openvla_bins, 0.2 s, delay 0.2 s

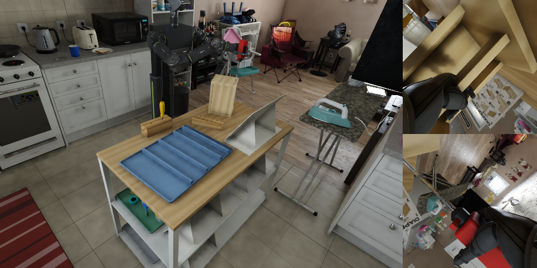R 285 -510 1468, 74 48 -46, 63 -29 72, 29, tips 11 0 106, 23 46 100, 4 38 100, -12 39 99, -25 49 90. L 224 -302 1710, 90 31 -31, 44 -59 68, 0, tips 17 -64 75, 20 -49 101, 5 -30 73, -9 -21 60, -24 -89 85. Base. Camera 1646, 7 -82 -57

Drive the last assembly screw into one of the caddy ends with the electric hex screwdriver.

128 129 129 128 128 128 45 128 128 128 128 128 128 128 128 128 128 128 128 128 128 128 128 128 128 128 128 128 0 128 128 128 128 128 128 128 128 128 128 128 128 128 128 128 128 128 128
